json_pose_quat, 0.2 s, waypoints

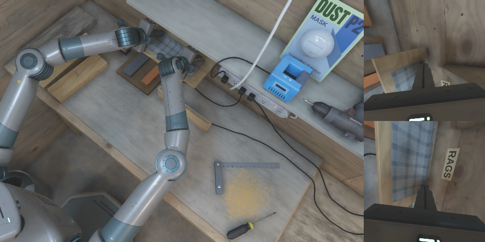R 955 -47 219, 79 0 -62, 62 -1 79, 3. L 956 165 219, 79 -1 -61, 61 -1 79, 3. Base. Camera 318 -373 1193, 34 19 -92, 61 -79 6
{"right": {"position": [0.955, -0.047, 0.219], "rotation": [0.311, 0.638, 0.633, 0.310], "gripper": 0.003}, "left": {"position": [0.956, 0.165, 0.219], "rotation": [0.314, 0.637, 0.632, 0.311], "gripper": 0.003}, "base": [0.000, 0.000, 0.000]}

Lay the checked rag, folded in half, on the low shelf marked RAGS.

{"right": {"position": [0.960, -0.048, 0.216], "rotation": [0.313, 0.638, 0.632, 0.310], "gripper": 0.000}, "left": {"position": [0.961, 0.166, 0.216], "rotation": [0.314, 0.636, 0.632, 0.314], "gripper": 0.000}}
